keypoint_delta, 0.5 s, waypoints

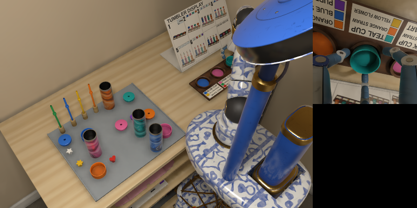R 390 1195 1235, 0 100 1, -91 0 -42, 79, tips 0 -45 147, 44 26 147, -39 23 147. Base. Camera 2084, -1 79 62, 100 2 0

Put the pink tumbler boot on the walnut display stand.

R499476498496501499504501502t500500500i495497500m499500500 B500500500
